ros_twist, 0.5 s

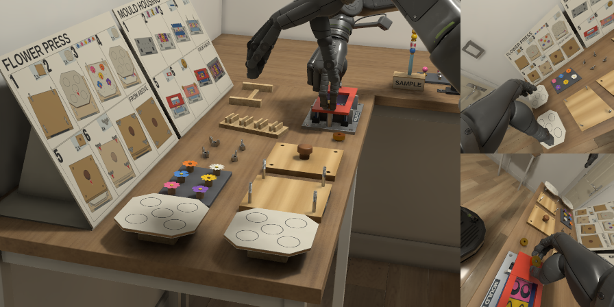R 490 -189 865, -1 -1 -100, 12 99 -1, 18, tips 14 31 124, 24 64 125, 6 64 125, -10 40 61, -21 40 55. L 499 307 1059, 0 0 -100, -100 0 0, 96, tips 15 12 123, 21 -106 124, 4 -106 125, -13 -107 122, -28 -104 102. Base. Camera 334 1353 1340, 22 -90 -37, -97 -25 3

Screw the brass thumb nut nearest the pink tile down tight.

right_twist: {linear: {x: -0.002, y: 0.002, z: 0.000}, angular: {x: 0.00, y: 0.00, z: -1.41}}
right_gripper: {position: 0.003}
right_thumb: {thumb_x: -0.002, thumb_y: -0.010, thumb_z: 0.004}
right_index: {index_x: 0.002, index_y: 0.004, index_z: 0.002}
right_middle: {middle_x: 0.000, middle_y: 0.006, middle_z: 0.002}
right_ring: {ring_x: 0.000, ring_y: 0.002, ring_z: -0.005}
right_little: {little_x: -0.001, little_y: 0.003, little_z: -0.005}
left_twist: {linear: {x: 0.000, y: 0.000, z: 0.000}, angular: {x: 0.00, y: 0.00, z: 0.00}}
left_gripper: {position: 0.096}
left_thumb: {thumb_x: 0.000, thumb_y: 0.000, thumb_z: 0.000}
left_index: {index_x: 0.000, index_y: 0.000, index_z: 0.000}
left_middle: {middle_x: 0.000, middle_y: 0.000, middle_z: 0.000}
left_ring: {ring_x: 0.000, ring_y: 0.000, ring_z: 0.000}
left_little: {little_x: 0.000, little_y: 0.000, little_z: 0.000}
cmd_vel: {linear: {x: 0.000, y: 0.000}, angular: {z: 0.000}}
